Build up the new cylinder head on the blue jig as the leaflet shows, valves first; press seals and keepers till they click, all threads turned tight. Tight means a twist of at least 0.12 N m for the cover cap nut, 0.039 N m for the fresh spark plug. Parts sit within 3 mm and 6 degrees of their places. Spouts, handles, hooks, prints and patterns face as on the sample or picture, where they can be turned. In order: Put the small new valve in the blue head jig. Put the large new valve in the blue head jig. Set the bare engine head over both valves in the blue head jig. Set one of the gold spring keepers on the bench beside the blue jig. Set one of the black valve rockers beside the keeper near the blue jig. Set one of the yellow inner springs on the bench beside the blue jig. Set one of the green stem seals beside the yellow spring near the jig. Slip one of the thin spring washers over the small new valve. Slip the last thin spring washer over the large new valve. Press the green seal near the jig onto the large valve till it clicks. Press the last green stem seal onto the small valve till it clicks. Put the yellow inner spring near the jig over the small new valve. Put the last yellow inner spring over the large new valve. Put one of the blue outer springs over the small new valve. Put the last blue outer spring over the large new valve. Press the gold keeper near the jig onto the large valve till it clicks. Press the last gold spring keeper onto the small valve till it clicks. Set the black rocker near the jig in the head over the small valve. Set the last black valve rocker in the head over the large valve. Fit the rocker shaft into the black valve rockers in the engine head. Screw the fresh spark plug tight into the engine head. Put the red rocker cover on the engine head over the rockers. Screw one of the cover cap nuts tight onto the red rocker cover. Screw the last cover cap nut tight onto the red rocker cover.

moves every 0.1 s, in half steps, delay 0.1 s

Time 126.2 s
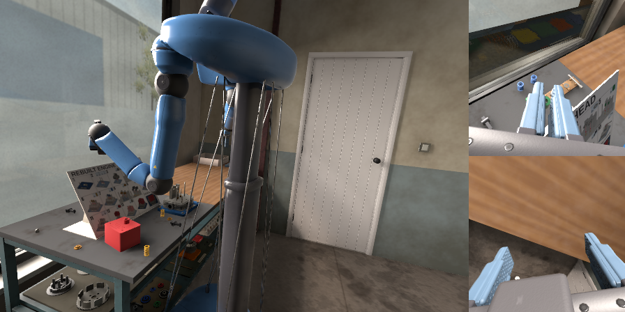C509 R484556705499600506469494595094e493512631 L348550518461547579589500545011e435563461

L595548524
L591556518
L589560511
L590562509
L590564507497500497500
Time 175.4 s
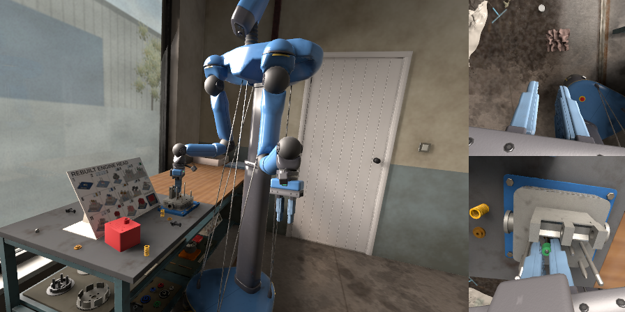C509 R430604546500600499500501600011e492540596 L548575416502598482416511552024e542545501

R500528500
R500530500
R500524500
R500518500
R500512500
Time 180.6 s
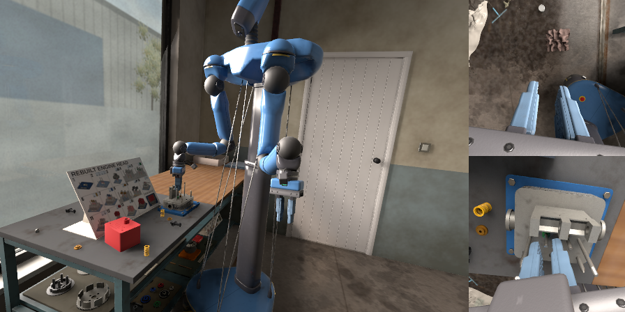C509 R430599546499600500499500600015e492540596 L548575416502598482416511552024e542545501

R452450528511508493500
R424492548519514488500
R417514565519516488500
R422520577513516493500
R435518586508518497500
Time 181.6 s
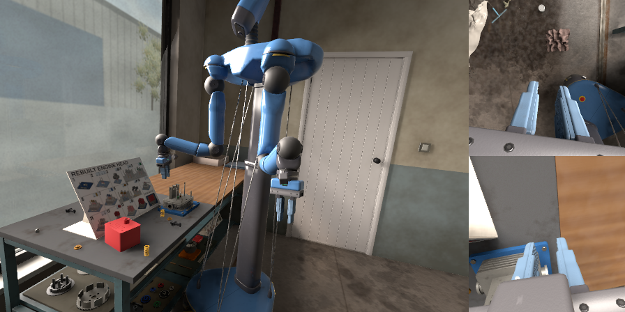C509 R401596583509599510525488596026e476545577 L548575416502598482416511552024e542545501

R458518602500516506500
R460516602500516504500
R462516601498516504500
R462516601499516506500
R462516601499516506500
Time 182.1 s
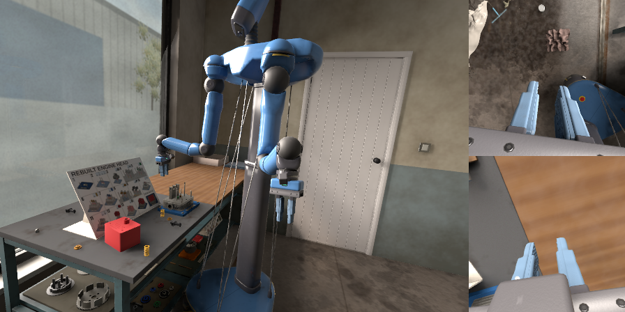C509 R390601610506600506540492591026e464545578 L547575416502598482416511552024e542545501

R460514602498516504500
R460514602498516504500
R460512602498516504500
R460510604498518504500
R462510601499516506500
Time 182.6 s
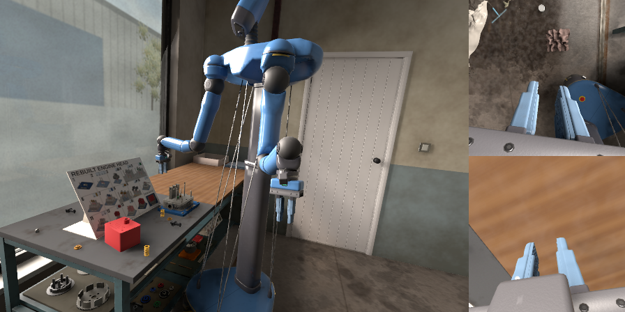C509 R380604637503600503554496584026e447541590 L547575416502598482416511552024e542545501

R464510595499516506500
R467510587498514504500
R472510573500512502500
R477510556500510502500
R485512537500506502500
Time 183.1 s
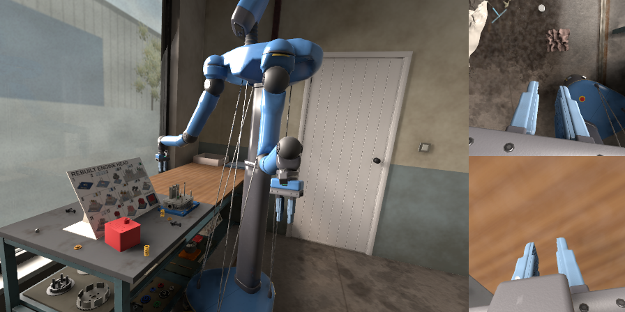C509 R371608661500600501565499576026e431531608 L548575416502598482416511552024e542545501

R492512521
R497506508
hold
R500500500
hold
hold
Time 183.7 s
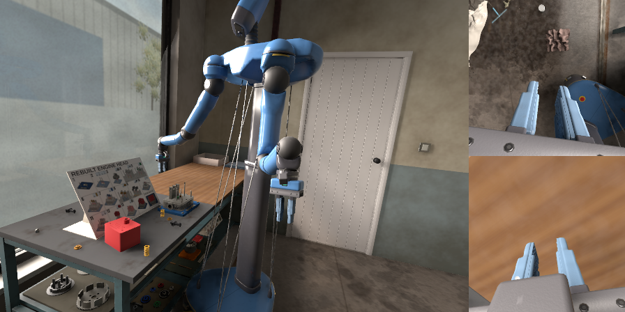C509 R369610665499600501566500575026e427526614 L548575416502598482416511552024e542545501

B501500501
B505502509
B513504525
B521507542
B528509555
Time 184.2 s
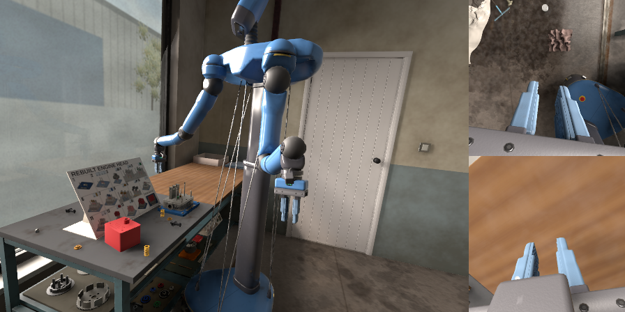C509 R362610655499600500562501579026e423526608 L553574415503598482413511548024e542545499

B532511563
B533511565
B530510561
B525508551
B518506538
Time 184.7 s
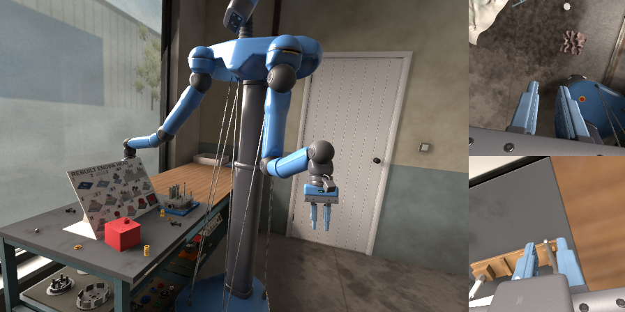C509 R334610597499600501542499591026e405526569 L575575408507598484404511527024e546545490

R502500509498502502500 B509503521
B505499511
B509494518
B519489536
B526487548
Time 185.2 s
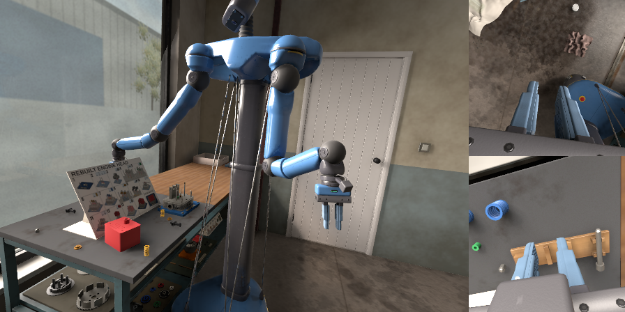C509 R327609578498600500535501594026e399526553 L584575411508598484402511518024e547545487

B526487547
B520490536
B510496517
hold
hold
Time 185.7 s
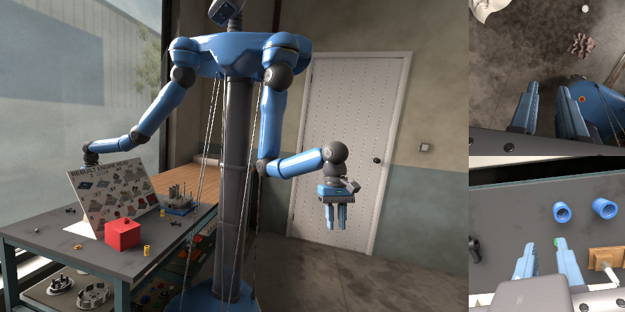C509 R311611545499600501523499597026e387526529 L587575411511598486401512506024e542545485

hold
hold
R494504493
hold
hold
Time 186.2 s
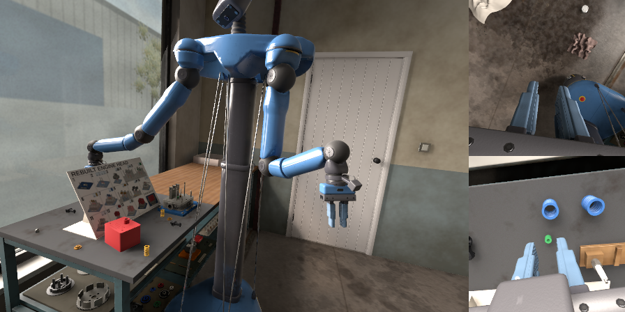C509 R313610548498600500523501597026e388526531 L589575414510598485401511506024e543545486

hold
hold
R507512503
R509528500
R512542499
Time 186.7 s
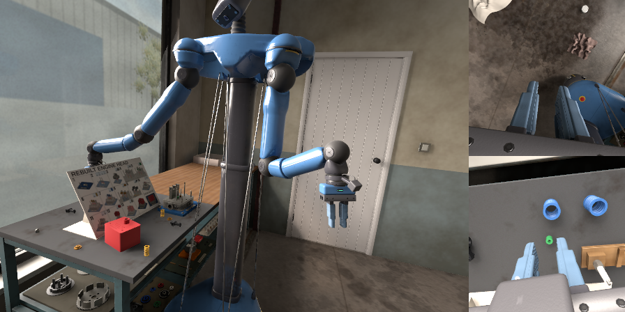C509 R314612548498600500523501597026e388526530 L589575414510598485401511506024e543545486

R512546499
R512538499
R510524502
R505510502
hold
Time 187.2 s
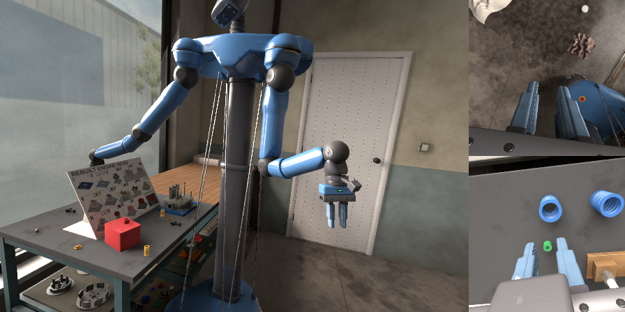C509 R316621548498600500523500597026e386524531 L588575413510598486401511506024e543545486

hold
hold
hold
hold
R500500500
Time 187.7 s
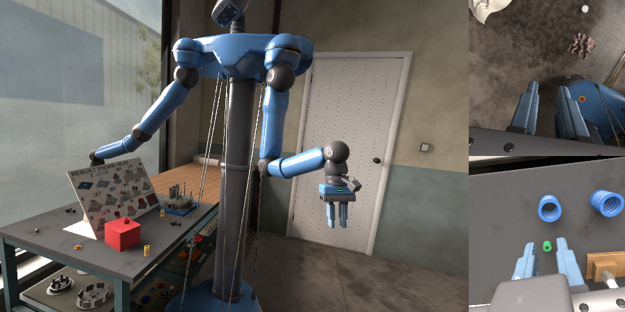C509 R316621548498600500523500597026e386524531 L588575413510598486401511506024e543545486

R498500499
hold
hold
hold
R504508500
R507512499
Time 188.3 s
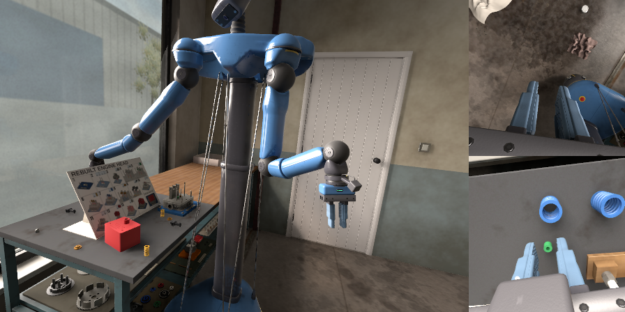C509 R316621547498600500523500597026e385524531 L588575414510598485401511506024e543545486

R507508499
hold
R500500500
hold
hold
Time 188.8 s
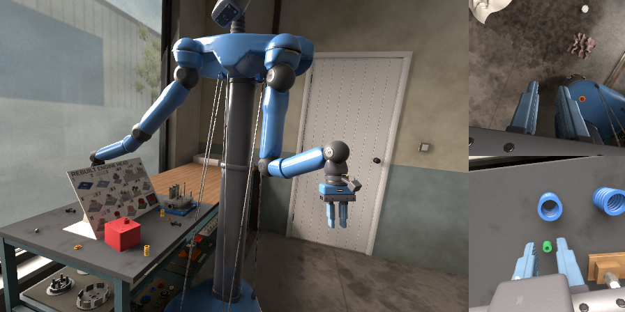C509 R317623547498600500523500597026e385524531 L588575414510598485401511506024e543545486

R504508500
R508518497
R508520497
R505516498
R504512500
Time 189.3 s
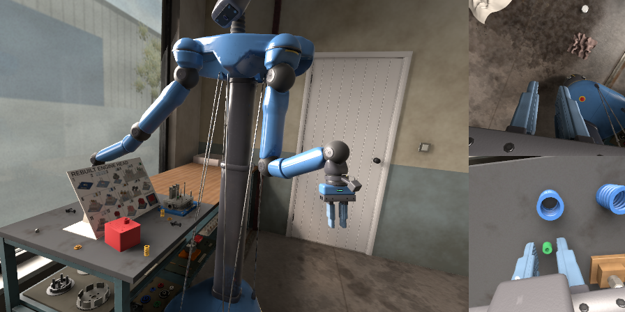C509 R318626547498600500523500597026e384523531 L588575414510598485401511506024e543545486

R505510498
hold
hold
R500500500500500500474
R500500500
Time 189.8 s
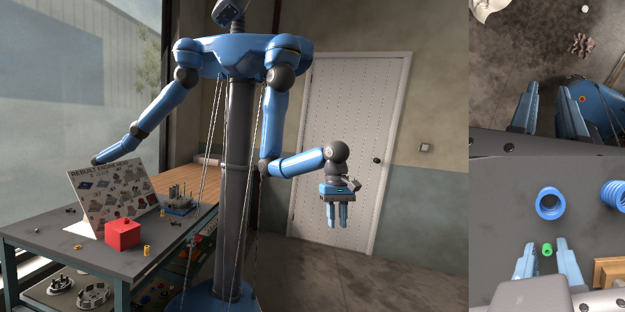C509 R319628546498600500523500597026e382521532 L588575414510598485401511506024e543545486

hold
hold
hold
hold
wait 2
R495486502
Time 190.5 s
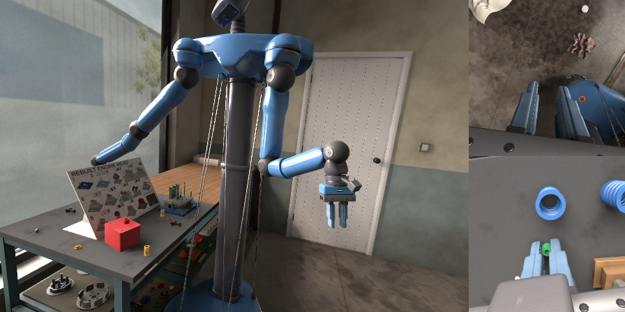C509 R319628546498600500523500597011e382521532 L588575414510598485401511506024e543545486

R488470503
R483454504
R481442505
R483440504
R485446504
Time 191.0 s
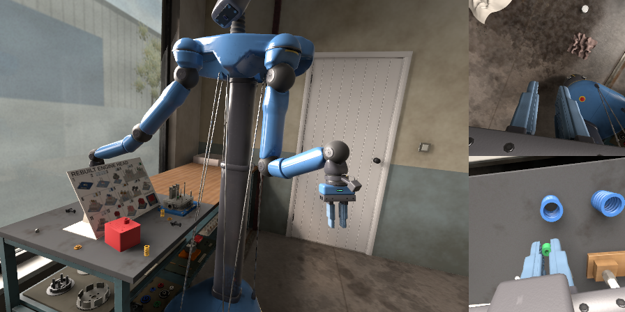C509 R316619547498600500523500597011e386525531 L588575414510598485401511506024e543545486

R490462502
R495476502
R497488501
hold
hold
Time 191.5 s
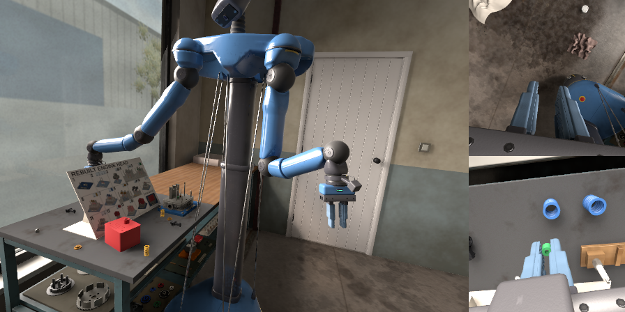C509 R313610548498600500523500597011e388526530 L588575414510598485401511506024e543545486

hold
B498501495
B490506481
B480512463
B474516453
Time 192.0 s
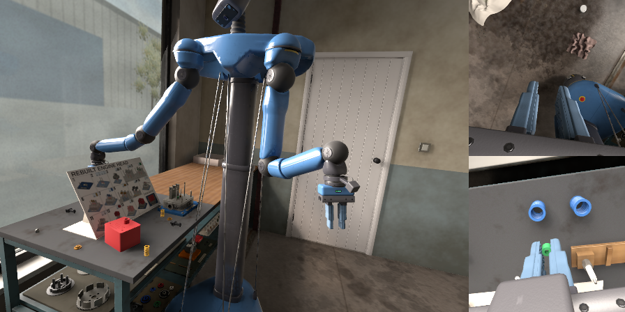C509 R316610556499600501526500596011e390526534 L586575411510598486401511510024e543545486

B475516455
B482512467
B491505483
B495499488
B489495477
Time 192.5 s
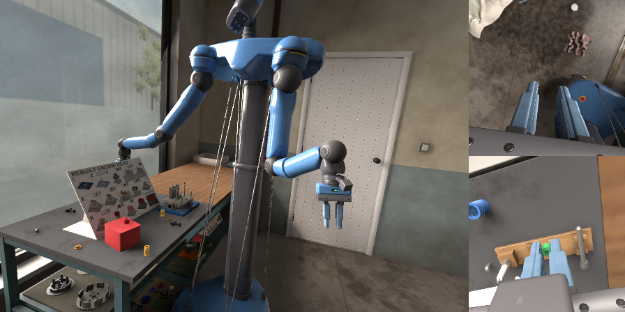C509 R333609588497600499538502592011e403526557 L584575411507598483403511522024e548545488

B479493459
B470492445
B464492438
B461492435
B463492438
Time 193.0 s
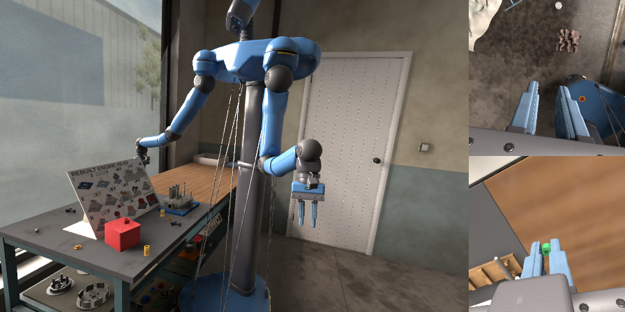C509 R349610633499600500554500584011e412526586 L562575413505598483409511539024e544545494

B470493446
B479495459
B488498474
hold
hold
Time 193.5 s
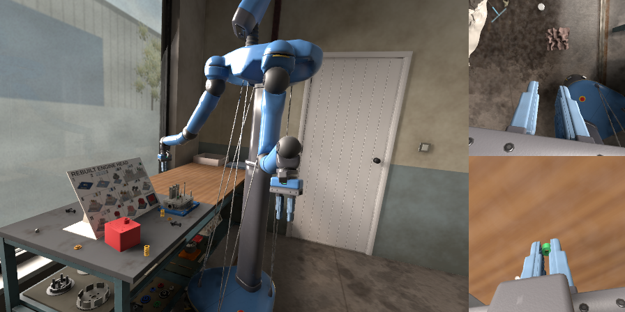C509 R372610670498600500567501574011e429526617 L548575419502598482416511553024e542545504

hold
hold
hold
hold
R505492490 B500500500
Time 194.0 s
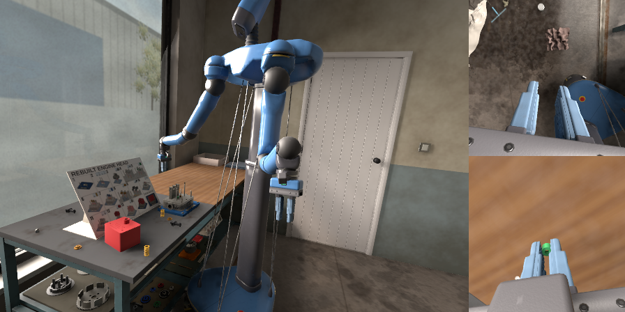C509 R371610668499600501567500574011e429526617 L548575418502598482416511553024e542545503

R510484473
R519482448502498498500
R528482427504498498500
R534486411504498496500
R537488402504498496500
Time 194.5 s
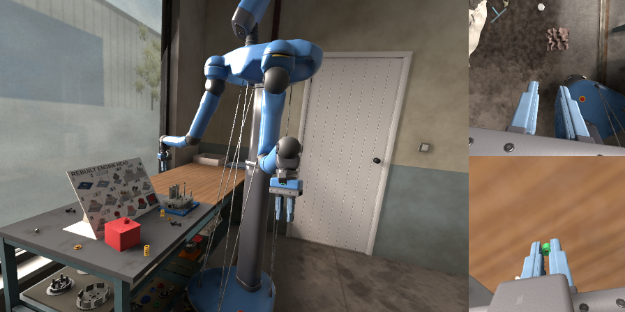C509 R376605656499600503566498575011e437534607 L548575418502598482416511553024e542545503

R537490400504498496500
R539490398504498496500
R539488398504498496500
R537488398504498496500
R537488398504498496500
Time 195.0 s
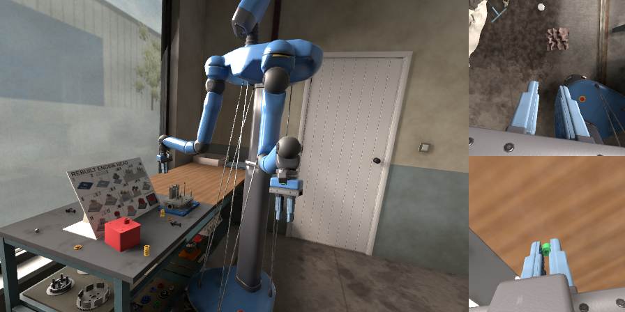C509 R386602628503600507564493576011e454543589 L548575418502598482416511553024e542545503

R537486398
R537486398502498498500
R537486400504498496500
R537484400502498496500
R537484398502498498500
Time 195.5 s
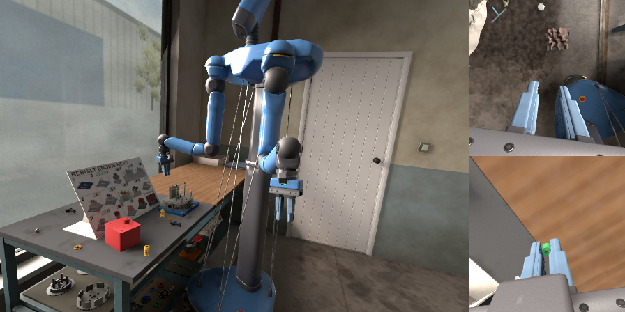C509 R396598601506599511563487577011e470545580 L548575418502598482416511553024e542545503

R537484398502498498500
R539486400502498496500
R543486402
R545486402500498498500
R554486405498498500500
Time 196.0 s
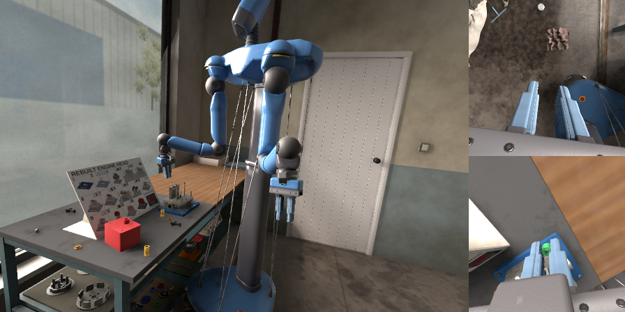C509 R408594574508599514561484578011e480544582 L548575418502598482416511553024e542545503

R563488414496498502500
R572486431490498505500
R578484449485496507500
R571490466481496508500
R559498481482496506500
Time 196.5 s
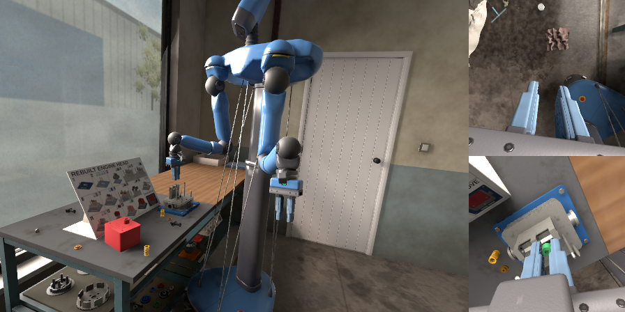C509 R426589555502600508559493580011e489542592 L548575418502598482416511553024e542545503

R535510491488498503500
R516518495494500501500
R504514498
hold
hold
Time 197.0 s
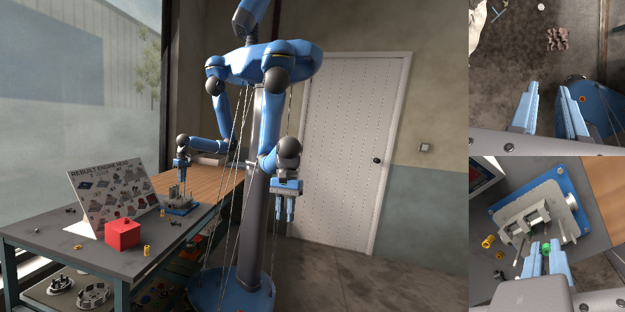C509 R433592553500600500559500581011e497538600 L548575418502598482416511553024e542545503

hold
hold
hold
R500500500
R502500500
hold
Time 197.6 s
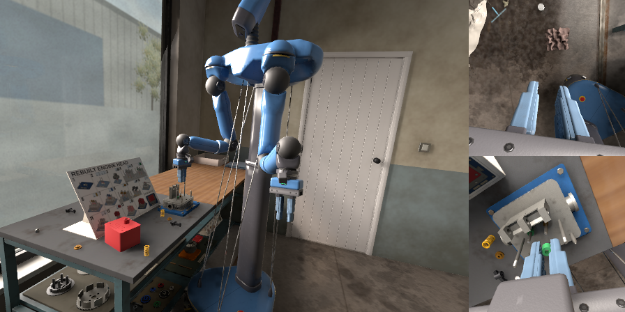C509 R433592553500600500559500581011e497538600 L548575418502598482416511553024e542545503

hold
hold
R498514500500498502500
R496530498
R498540498500500502500
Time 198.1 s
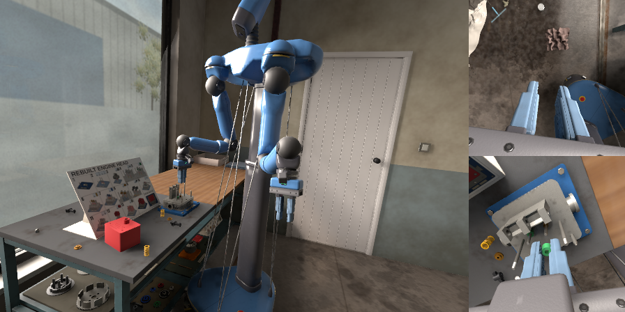C509 R433594553500600500558500582011e497538600 L548575418502598482416511553024e542545503

R500542500
R500536502500500502500
R500524500
R500516500
R500510500
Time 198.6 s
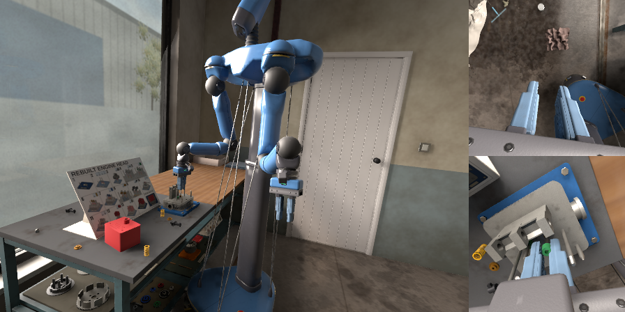C509 R433603553498600501558501581011e497538601 L548575418502598482416511553024e542545503

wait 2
R500500500
hold
R500502500
R500514500
R500526500
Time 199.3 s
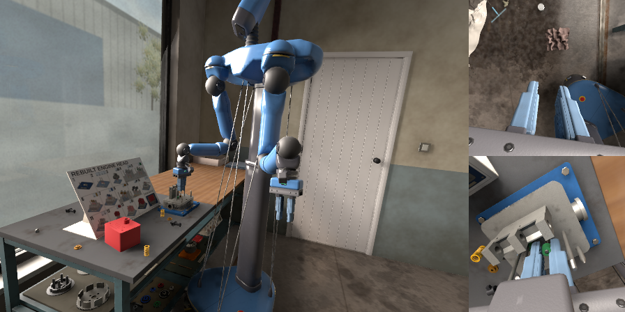C509 R433605553498600501558501581011e497538601 L548575418502598482416511553024e542545503

R498528500
R498524500
R500518500
R502512500
R502506500
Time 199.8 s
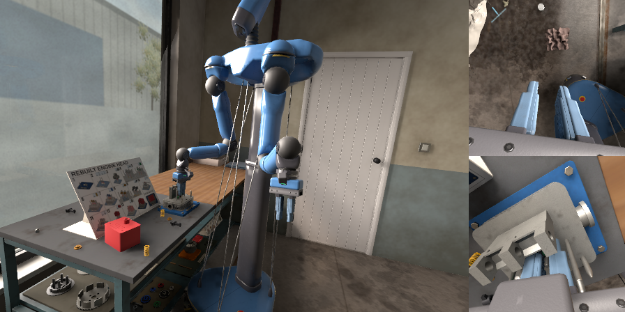C509 R432611553498600501558501581011e496539600 L548575418502598482416511553024e542545503

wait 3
R502502502
hold
R502502504
hold
hold
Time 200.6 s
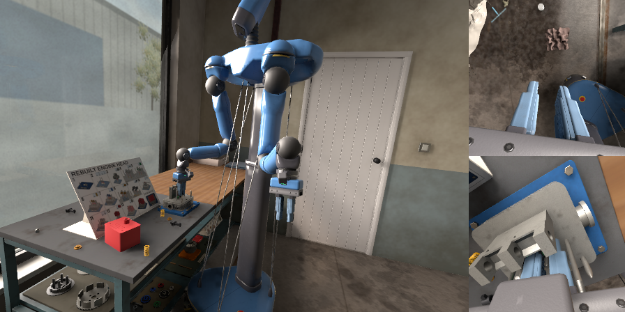C509 R433611553498600500558501581011e496539600 L548575418502598482416511553024e542545503

R500500500
R500502500
hold
hold
hold
R500506498
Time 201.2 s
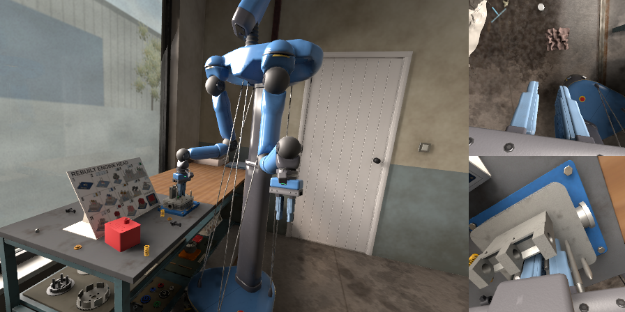C509 R433612553498600500558501581011e496539600 L548575418502598482416511553024e542545503

R500514498
R500518500
R500522500
R500528500
R500532500
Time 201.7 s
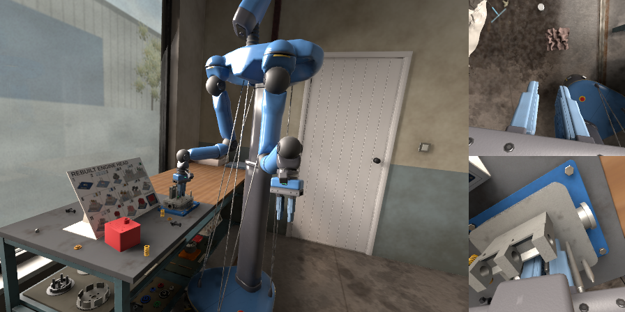C509 R433613553497600501558501581011e496539600 L548575418502598482416511553024e542545503

hold
hold
R500526500
R500518500
R500512500
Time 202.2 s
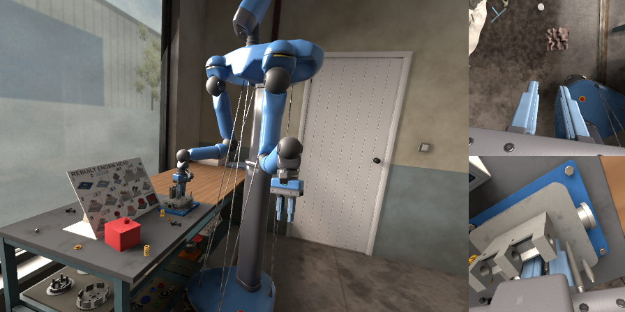C509 R433613553497600501558501581011e496539600 L548575418502598482416511553024e542545503

R500506500
hold
hold
hold
R500504500
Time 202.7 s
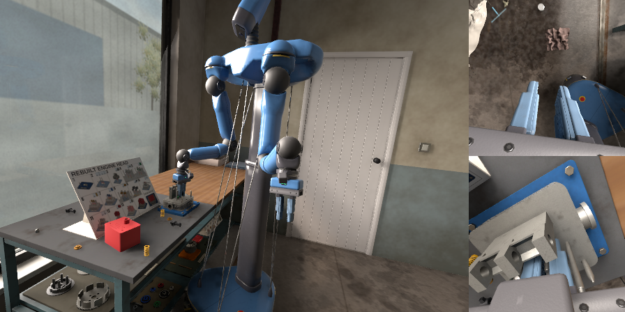C509 R433613553498600501558501581011e496539600 L548575418502598482416511553024e542545503

R500502500
hold
R500500500
hold
R500500500500500500510
R500500500500500500504
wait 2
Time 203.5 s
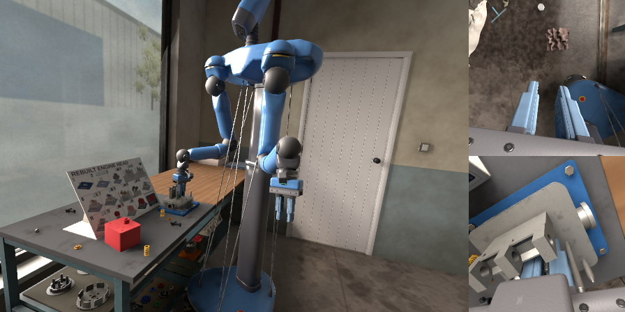C509 R433613553498600501558501581011e496539600 L548575418502598482416511553024e542545503

hold
hold
hold
hold
hold
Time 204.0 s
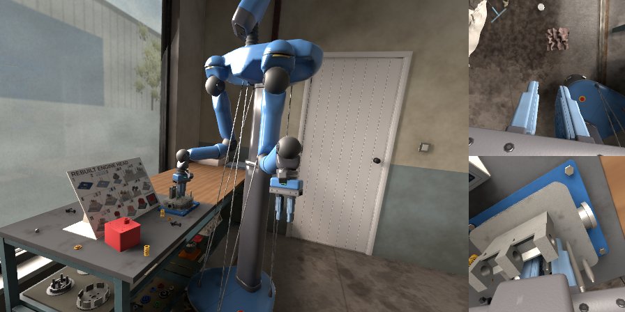C509 R433613553498600501558501581015e496539600 L548575418502598482416511553024e542545503

R500484500
R500464500
R500440500
R500422498500500500517
R497410490
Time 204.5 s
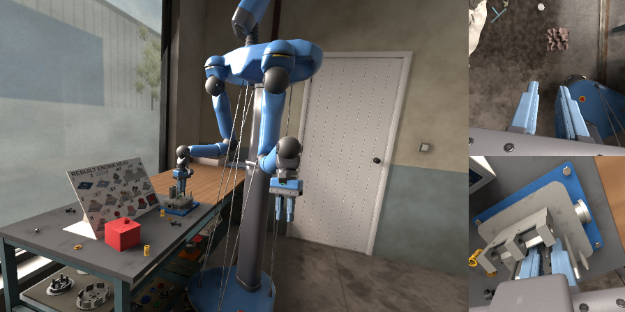C509 R432605553498600500558501581015e497538601 L548575418502598482416511553024e542545503

R492408479502500504500
R481438445509500509500
R472474412511500513500
R467496397511502515500
R467510397511502515500
